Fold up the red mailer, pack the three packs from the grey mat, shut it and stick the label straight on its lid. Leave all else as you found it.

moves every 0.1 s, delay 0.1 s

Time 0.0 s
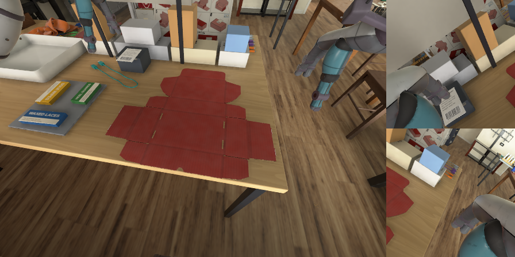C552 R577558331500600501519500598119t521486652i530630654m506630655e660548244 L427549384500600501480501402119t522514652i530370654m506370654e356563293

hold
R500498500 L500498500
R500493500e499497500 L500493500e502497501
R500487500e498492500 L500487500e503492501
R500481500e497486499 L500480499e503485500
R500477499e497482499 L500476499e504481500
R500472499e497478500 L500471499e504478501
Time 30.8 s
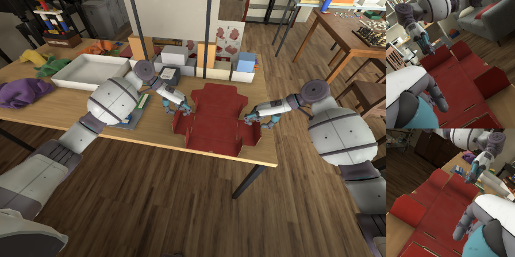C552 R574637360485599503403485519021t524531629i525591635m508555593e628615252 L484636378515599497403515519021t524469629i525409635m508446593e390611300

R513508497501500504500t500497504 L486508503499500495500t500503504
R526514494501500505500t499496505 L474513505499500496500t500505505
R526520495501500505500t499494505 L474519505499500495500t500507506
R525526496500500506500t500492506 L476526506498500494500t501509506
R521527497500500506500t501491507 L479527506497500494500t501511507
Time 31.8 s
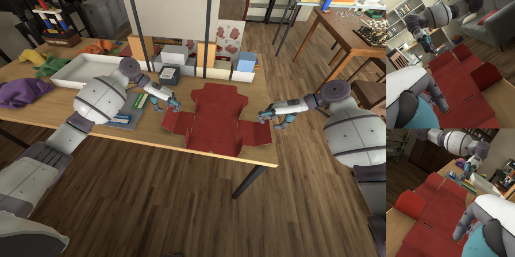C552 R588632360477597501405477522031t524521637i525591635m508555593e632612249 L472632380519598497404519519032t525479637i525409635m508446593e384609296

R490490523484507507500 L547488482501500506500
R491499524484508508500 L553499480501500505500
R492501522484509508500t500501499 L553501480501500504500
R493502520484509508500 L552501478501500504500
R492502519484509508500 L552501477501500504500
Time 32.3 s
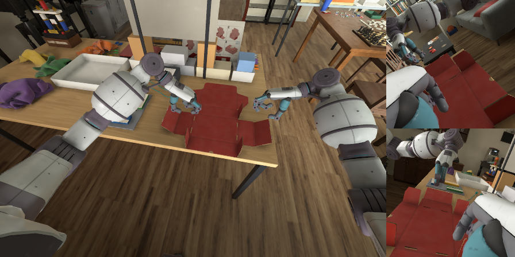C552 R582628370463590479413474541027t524525634i525591635m508555593e624609265 L495627371509600498402509519027t525475634i525409635m508446593e393609303

R493503520485508508500 L553501478501500504500
R493504520485508508500 L553503478501500504500
R493503521484509509500 L553503479501500504500
R492503520484509508500 L549502480501500504500
R492503519484509508500 L532500486
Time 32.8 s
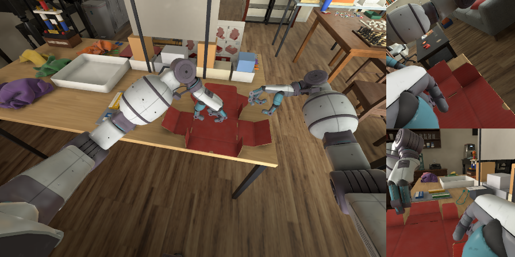C552 R578628380446575461424476560027t524526633i525591635m508555593e616606277 L522628360501600500402501519027t525475634i525409635m508446593e409613309

R493503518486508507500
R495502512491505505500
hold
L500501500500500500500
hold
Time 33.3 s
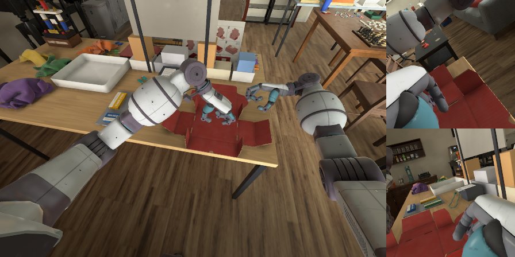C552 R575628386436562455431480570027t524526633i525591635m508555593e610603285 L527628358499600500402499519027t525475634i525409635m508446593e415613311

hold
R500501500
hold
L498500501
hold
